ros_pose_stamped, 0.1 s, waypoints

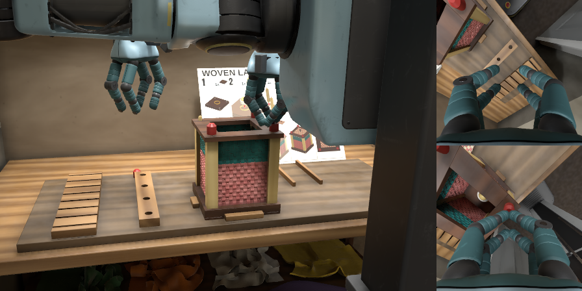R 307 112 226, 1 -1 -100, -66 -75 0, 0, tips 19 -7 131, 19 6 131, -19 6 131, -19 -6 131. L 328 364 255, 0 0 -100, -75 66 0, 30, tips 18 23 131, 19 -23 131, -19 -23 131, -19 23 131. Base. Camera -502 333 414, 95 -14 -28, -15 -99 0
right_pose: {position: {x: 0.3067, y: 0.1124, z: 0.2259}, orientation: {x: 0.936, y: -0.353, z: 0.006, w: 0.001}}
right_gripper: {position: 0.0000}
right_thumb: {thumb_x: 0.0187, thumb_y: -0.0067, thumb_z: 0.1306}
right_index: {index_x: 0.0186, index_y: 0.0065, index_z: 0.1305}
right_middle: {middle_x: -0.0186, middle_y: 0.0060, middle_z: 0.1312}
right_ring: {ring_x: -0.0186, ring_y: -0.0058, ring_z: 0.1313}
left_pose: {position: {x: 0.3284, y: 0.3638, z: 0.2552}, orientation: {x: -0.413, y: 0.911, z: 0.001, w: 0.002}}
left_gripper: {position: 0.0300}
left_thumb: {thumb_x: 0.0182, thumb_y: 0.0231, thumb_z: 0.1308}
left_index: {index_x: 0.0186, index_y: -0.0231, index_z: 0.1309}
left_middle: {middle_x: -0.0186, middle_y: -0.0229, middle_z: 0.1309}
left_ring: {ring_x: -0.0186, ring_y: 0.0228, ring_z: 0.1312}
base: {forward: 0.0000, left: 0.0000, turn_left: 0.000}

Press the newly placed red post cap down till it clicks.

right_pose: {position: {x: 0.3077, y: 0.1121, z: 0.2157}, orientation: {x: 0.936, y: -0.353, z: 0.000, w: 0.001}}
right_thumb: {thumb_x: 0.0186, thumb_y: -0.0005, thumb_z: 0.1282}
right_index: {index_x: 0.0186, index_y: -0.0026, index_z: 0.1273}
right_middle: {middle_x: -0.0186, middle_y: -0.0036, middle_z: 0.1268}
right_ring: {ring_x: -0.0186, ring_y: 0.0037, ring_z: 0.1268}
left_pose: {position: {x: 0.3300, y: 0.3642, z: 0.2546}, orientation: {x: -0.413, y: 0.911, z: -0.002, w: 0.002}}
left_gripper: {position: 0.0299}
left_thumb: {thumb_x: 0.0182, thumb_y: 0.0232, thumb_z: 0.1307}
left_index: {index_x: 0.0186, index_y: -0.0232, index_z: 0.1308}
left_middle: {middle_x: -0.0186, middle_y: -0.0230, middle_z: 0.1309}
left_ring: {ring_x: -0.0186, ring_y: 0.0229, ring_z: 0.1311}
base: {forward: -0.0003, left: -0.0001, turn_left: 0.000}
